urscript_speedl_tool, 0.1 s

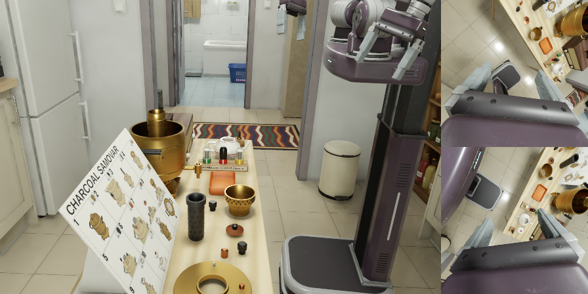R 251 118 1331, -4 94 -34, -78 -24 -58, 94. L 382 146 878, -36 93 2, -60 -25 76, 94. Base. Camera 608, 1 38 92, 100 -2 0

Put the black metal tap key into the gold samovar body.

speedl(in_tool([-0.002, 0.003, 0.001, 0.00, 0.00, 0.00]), a=5) # right
rq_move(0) # right
speedl(in_tool([0.003, 0.001, 0.002, 0.00, 0.00, 0.00]), a=5) # left
rq_move(0) # left
set_base([0.072, 0.136, -0.10])
